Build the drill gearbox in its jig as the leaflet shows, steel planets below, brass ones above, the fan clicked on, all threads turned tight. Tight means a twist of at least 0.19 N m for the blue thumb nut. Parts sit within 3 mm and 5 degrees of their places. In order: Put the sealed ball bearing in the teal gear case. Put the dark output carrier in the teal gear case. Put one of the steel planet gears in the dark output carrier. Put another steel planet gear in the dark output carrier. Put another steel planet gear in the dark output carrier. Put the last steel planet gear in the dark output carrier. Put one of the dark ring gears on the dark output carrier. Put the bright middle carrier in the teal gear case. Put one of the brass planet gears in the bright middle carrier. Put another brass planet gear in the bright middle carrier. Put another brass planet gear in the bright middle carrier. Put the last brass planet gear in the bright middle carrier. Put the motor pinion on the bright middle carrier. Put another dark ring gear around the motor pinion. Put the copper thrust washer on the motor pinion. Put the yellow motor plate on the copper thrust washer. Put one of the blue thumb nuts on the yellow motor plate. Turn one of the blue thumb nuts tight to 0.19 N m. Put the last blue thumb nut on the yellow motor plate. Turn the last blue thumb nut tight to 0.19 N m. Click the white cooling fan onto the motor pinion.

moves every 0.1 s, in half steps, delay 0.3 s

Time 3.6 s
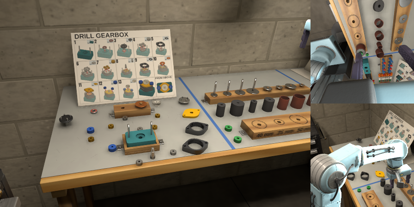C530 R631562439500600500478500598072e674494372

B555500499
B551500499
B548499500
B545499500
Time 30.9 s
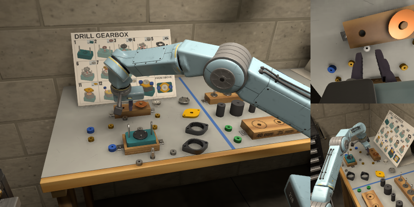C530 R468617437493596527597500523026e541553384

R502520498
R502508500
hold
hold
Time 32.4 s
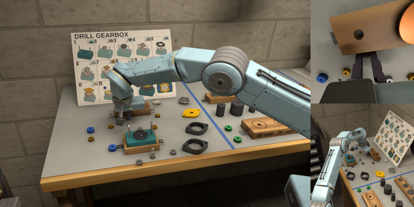C530 R469625436493596527597500523016e540555384

R510430479
R519416455
R529412430
R539426407
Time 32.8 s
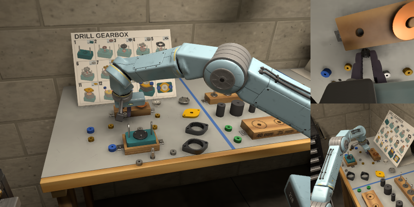C530 R469619436493596527597500523016e541552383

R546450395500502498500
R548482387
R548510391500502498500
R536536414
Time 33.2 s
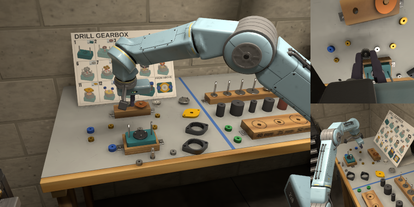C530 R475602421493596527597501523016e549533371

R524550442500502500500
R512548471
R505532488
R502516498
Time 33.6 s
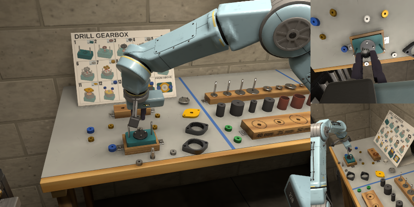C530 R484602399494596527597500522016e557521357

hold
hold
hold
hold
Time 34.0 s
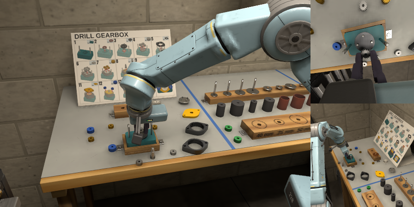C530 R486610395494596527598500521016e556522354

R500504502
R502510504500502500500
R502512502
R500508500
R500508500
R500510500
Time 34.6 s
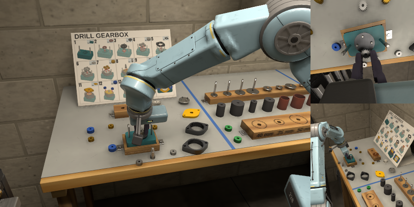C530 R486611395494596527598500521016e555522355

R500510500
R500508500
hold
hold
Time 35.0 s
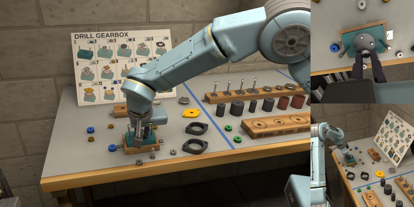C530 R486613395494596527598500521016e554523355

hold
R500500500500500500510
R500500500500500500505
hold
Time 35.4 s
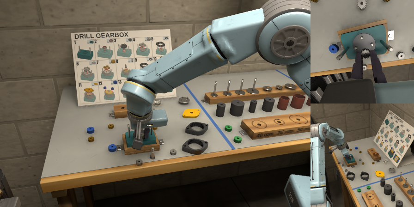C530 R486614395494596527598500521016e554524355

hold
hold
hold
R498500500
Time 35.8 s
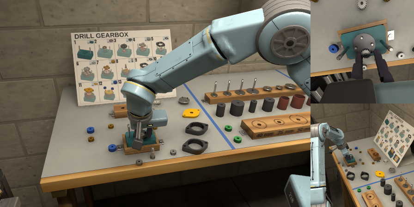C530 R486614395494596527598500521021e554524355

hold
R498494500
R500484500
R499478490496500498506
R498476474488498497500
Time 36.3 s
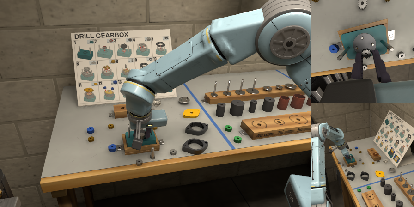C530 R486614395494596527598500521021e554524355

R495488454478496494500
R495510435468496494500
R493532435469496492500
R495546454478496494500
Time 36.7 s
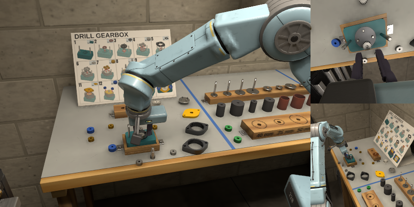C530 R486609391495598521598500522027e555522355

R498546470486498497500
R501534486
R500518496
hold
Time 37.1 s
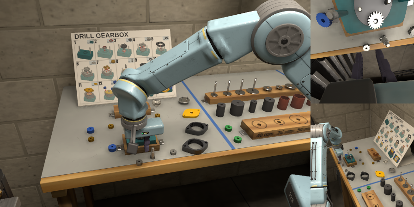C530 R484617379500600502597500524027e553525359

R500502500
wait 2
R500504500
R500510500
R500516500
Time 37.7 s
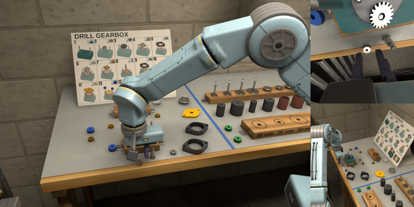C530 R484620378500600500597500524027e551527359

R500520500498498500500
R500518500
R500510500500500500500
R502504500
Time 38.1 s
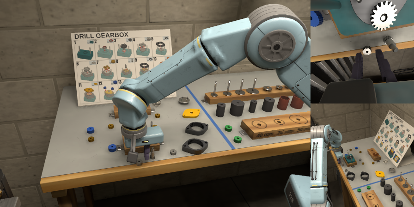C530 R484622378500600500597500524027e551528359

hold
R502500502
R502500500500500500473
hold
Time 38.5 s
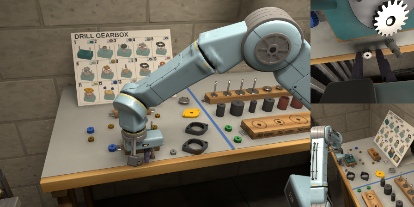C530 R485625378500600500597500525027e550529360

hold
hold
hold
hold
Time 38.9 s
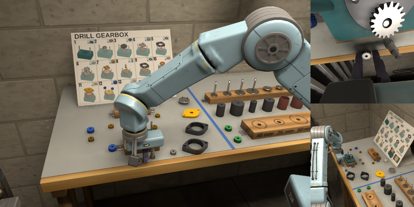C530 R485625379500600500597500525017e550529360

R498488500
R500472502e512488507
R500448506
R499428514
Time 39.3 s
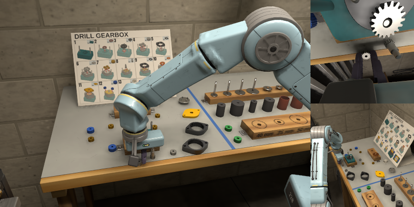C530 R485625378500600500597500525016e550529360

R498416532500502500500
R498414556
R496440578500504500500
R496476588
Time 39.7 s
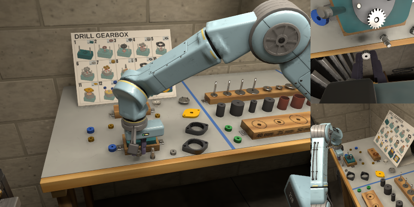C530 R485614380500600500597500525016e554525361

R496516580500504500500
R498540560
R498544534
R499532512
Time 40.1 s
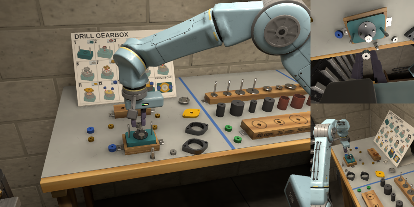C530 R484601395500600500597500523016e556524368

R500514500
R500504500
hold
hold
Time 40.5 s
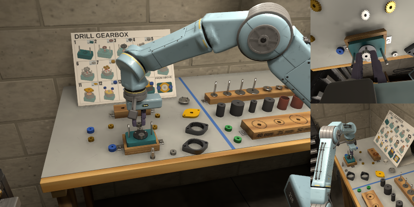C530 R484609404500600500598500521016e553529373

hold
R500504500
R500508500
R500510500
R500510500
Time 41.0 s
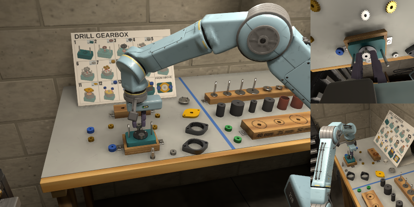C530 R484610404500600500598500521016e553529373

R502510500
R502510498
R500510498
R500508500
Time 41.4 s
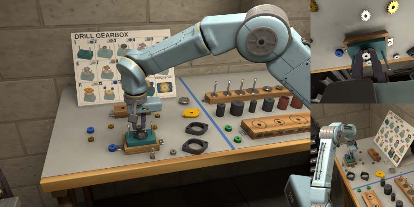C530 R484612404500600500598500521016e552530373

hold
R500502500
hold
hold
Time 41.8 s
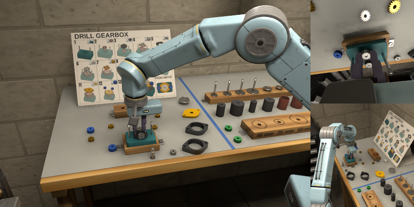C530 R484614404500600500598500521016e552530373

R500502500500500500510
R498502500500500500505
hold
hold
R500498500
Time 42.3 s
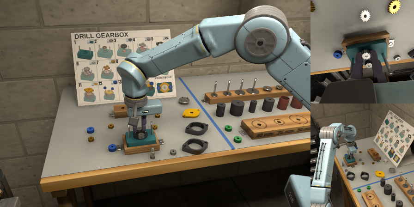C530 R484614404500600500598500521019e552530373

hold
R498492500
R498482500
R500476504500490500506
R499474508500474500500
R499478516500456500500
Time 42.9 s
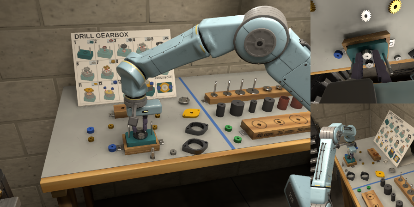C530 R484613404500600500598500521021e552530373

R496486522500436500500
R498496526500424500500
R500502528500420500500
R500506530500420500500
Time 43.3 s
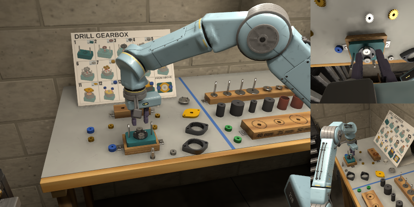C530 R483608406500600500592500539027e553529375

R500512532500420500500
R502516530500426500500
R502516524500440500500
R501514516500456500500
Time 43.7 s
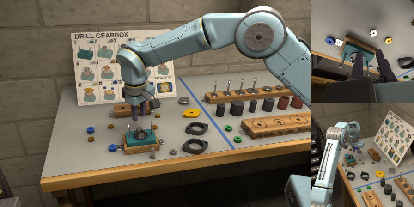C530 R483608412500600500554500584027e555531382

R501514510500472500500
R502512506500488500500
R500506502500496502500
hold
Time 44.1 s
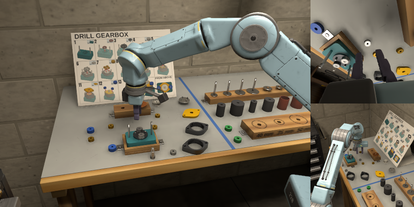C530 R484611417500600500510500600027e555535388

hold
hold
R500506500500502500500
R502514500500506498500
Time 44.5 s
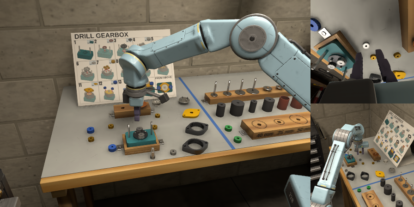C530 R484613418500600500504500600027e555535390

R502526500500510498500
R502536500500514500500
R502540500500514500500
R502538500502512500500
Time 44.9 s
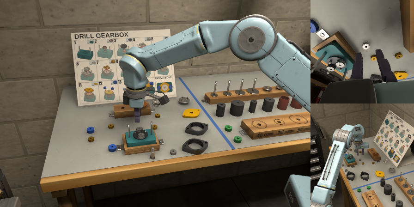C530 R484615418500600500507500600027e555536390

R502530498
R502518500
R502508502
R502502502500502500500
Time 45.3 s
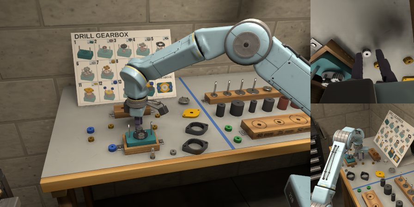C530 R484624418501600501516499599027e553538390

R500500502
hold
hold
R500500500500500500473
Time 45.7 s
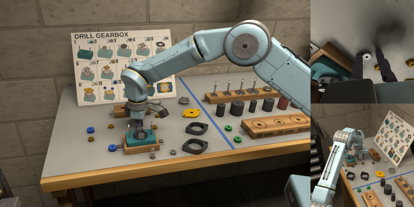C530 R485625418500600501517499599027e552539390

hold
hold
hold
hold
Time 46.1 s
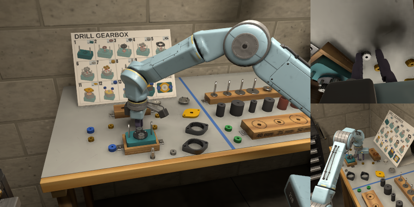C530 R484625418500600501517499599024e552539390

hold
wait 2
R500486500
R500470498500498500500
R501446492500494500500
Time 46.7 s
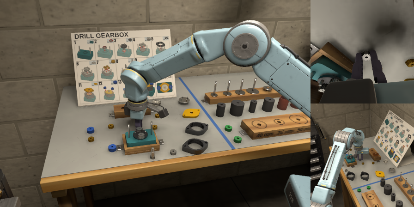C530 R484625418500600501517499599016e552539390

R497428480500486500500
R495422454500470500500
R495436427500456500500
R494470417500450500500
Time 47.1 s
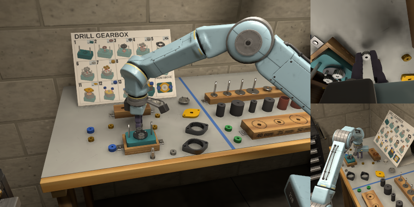C530 R485619418500600501515499599016e554536389

R495502423500452500500
R496520450498468500500
R499524480498486500500
R500518496
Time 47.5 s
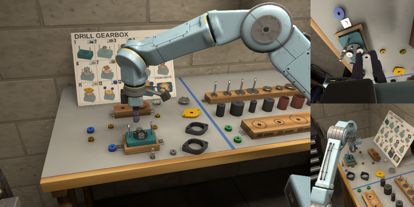C530 R483606404500600501486499599016e557528382

hold
hold
hold
hold
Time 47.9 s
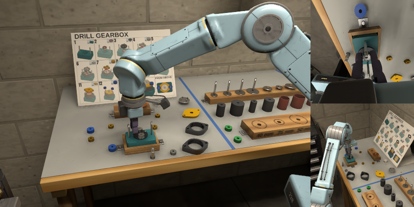C530 R483610397500600500470500596016e556528381

R500504502
R500508504e499504510
R500510504
R500510502
R500510498
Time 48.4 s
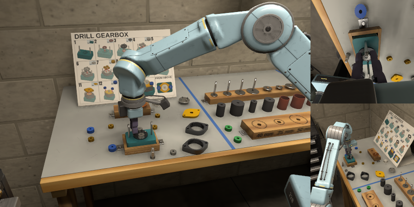C530 R483610397500600500471500596016e556529381

R502512498
R502516498
R502518498
R502520498500500498500
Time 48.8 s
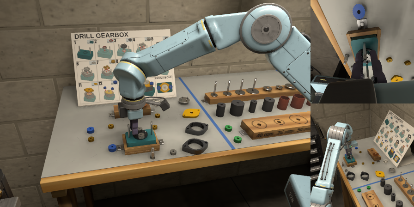C530 R483612398500600500471500596016e556529382

R500500500
hold
hold
R500500498
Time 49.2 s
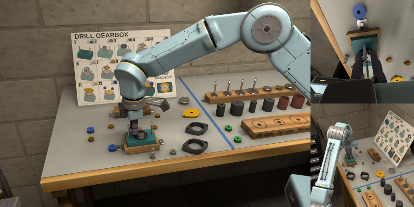C530 R483612398499600501471499596016e556529382

hold
hold
R502500498500498502500
R502500496500498504500
R502502496500498504500
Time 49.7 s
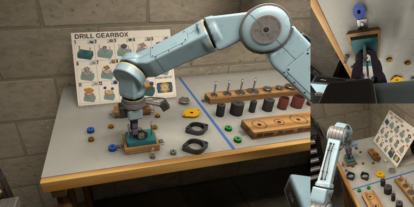C530 R483612398500600501471499596016e556529382

R502506498
R502510500
R500514500
hold
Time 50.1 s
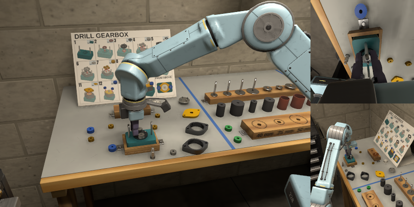C530 R483612397498600501469499595016e557528382

R500504500
hold
hold
R500500500498500500510
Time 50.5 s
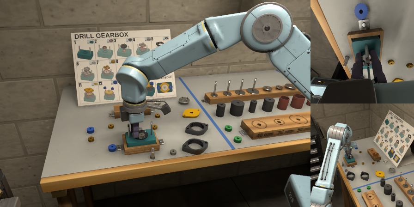C530 R483614397498600500469499595016e557529382

R500500500498500500505
hold
hold
hold
hold
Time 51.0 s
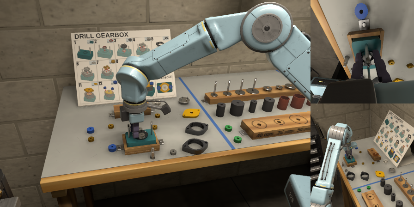C530 R483614397498600500469499595025e557529383

R500498498
R500486498
R504470498500500500506
R520448495500504500500
R543436489500510500500
R576446477500518498500
